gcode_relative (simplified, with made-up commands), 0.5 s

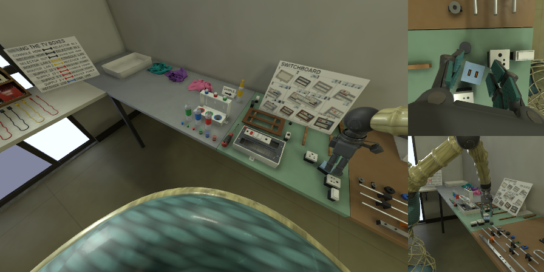R 564 -436 63, -17 -26 -95, -84 55 0, 56. Base. Camera 123 23 602, 60 20 -77, 31 -95 0

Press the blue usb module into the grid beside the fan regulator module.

G91 G1 X0.8 Y0.3 Z-10.1
